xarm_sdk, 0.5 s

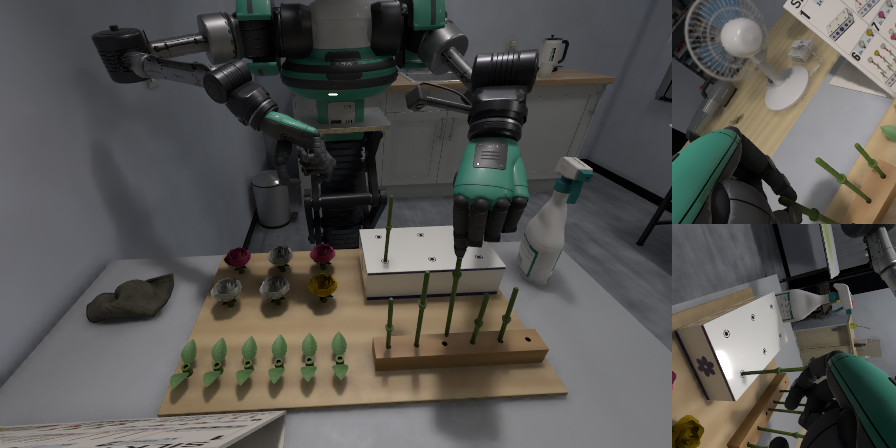R 449 -104 1022, 53 11 -84, -20 98 1, 15, tips 17 26 106, 18 67 107, 7 44 74, -10 40 66, -22 39 60. L 647 94 1020, 4 3 -100, -89 46 -2, 0, tips 15 -37 124, 17 -54 125, 6 -44 68, -10 -40 60, -21 -40 54. Base. Camera 961 -97 1272, -84 6 -54, 9 100 -3
right.set_servo_cartesian([448.5, -104.1, 1022.4, 179.4, 32.7, -168.9])
right.set_gripper_position(130)
right.move_thumb(17.3, 26.0, 106.2)
right.move_index(17.6, 67.4, 107.5)
right.move_middle(6.5, 44.0, 73.7)
right.move_ring(-9.6, 40.5, 65.7)
right.move_little(-21.5, 38.7, 60.0)
left.set_servo_cartesian([646.8, 93.8, 1019.6, -178.6, 2.7, -117.5])
left.set_gripper_position(0)
left.move_thumb(15.2, -37.3, 124.0)
left.move_index(16.8, -54.3, 125.5)
left.move_middle(6.5, -43.6, 67.7)
left.move_ring(-9.7, -40.4, 60.0)
left.move_little(-21.0, -39.9, 53.7)
base.move(0.0, 0.0, 0.0)

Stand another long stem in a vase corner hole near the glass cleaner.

right.set_servo_cartesian([448.3, -104.0, 1022.4, 179.4, 32.7, -168.9])
right.set_gripper_position(134)
right.move_thumb(17.3, 25.5, 106.4)
right.move_index(17.8, 67.5, 107.2)
right.move_middle(6.5, 44.0, 73.8)
right.move_ring(-9.7, 40.5, 64.9)
right.move_little(-21.4, 38.7, 60.1)
left.set_servo_cartesian([578.5, 149.0, 1085.2, -178.0, 2.2, -117.9])
left.move_thumb(16.8, -47.4, 120.9)
left.move_index(18.1, -43.8, 121.7)
left.move_middle(6.5, -44.7, 63.3)
left.move_ring(-9.7, -41.4, 57.0)
left.move_little(-21.0, -40.9, 51.7)
